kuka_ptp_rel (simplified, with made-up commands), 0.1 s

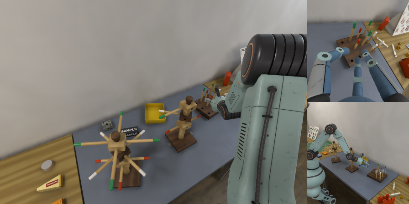R joints 48 31 120 -22 -35 116, 426 -447 163, 67 -51 -54, -66 -74 -12, 29, tips 0 -32 146, 14 13 156, -15 8 156. Torso joints 273. Base. Head -29 42. Camera 46 170 730, 65 -35 -67, -48 -88 0

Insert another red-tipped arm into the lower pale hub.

PTP_REL {A1 1.53, A2 2.09, A3 -1.00, A4 -3.74, A5 -4.68, A6 -0.12}
GRIP(28.6)
